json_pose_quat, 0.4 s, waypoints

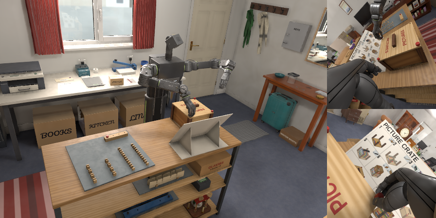R 588 -89 185, 2 1 -100, 97 25 2, 9, tips 13 28 105, 18 49 105, 3 51 105, -10 44 102, -23 46 92. L 434 339 298, 0 0 -100, -52 85 0, 81, tips 13 10 103, 18 -89 104, 3 -90 105, -11 -90 102, -24 -88 86. Base. Camera 1796 -1124 1079, -73 48 -48, 50 86 9
{"right": {"position": [0.588, -0.089, 0.185], "rotation": [0.006, 0.613, 0.790, 0.010], "gripper": 0.009, "thumb": [0.013, 0.028, 0.105], "index": [0.018, 0.049, 0.105], "middle": [0.003, 0.051, 0.105], "ring": [-0.010, 0.044, 0.102], "little": [-0.023, 0.046, 0.092]}, "left": {"position": [0.434, 0.339, 0.298], "rotation": [0.001, -0.270, 0.963, -0.001], "gripper": 0.081, "thumb": [0.013, 0.010, 0.103], "index": [0.018, -0.089, 0.104], "middle": [0.003, -0.090, 0.105], "ring": [-0.011, -0.090, 0.102], "little": [-0.024, -0.088, 0.086]}, "base": [0.000, 0.000, 0.000]}

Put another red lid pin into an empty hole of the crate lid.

{"right": {"position": [0.589, -0.089, 0.183], "gripper": 0.016, "thumb": [0.014, 0.024, 0.105], "index": [0.018, 0.052, 0.105], "middle": [0.004, 0.055, 0.105], "ring": [-0.010, 0.047, 0.102], "little": [-0.023, 0.049, 0.092]}}
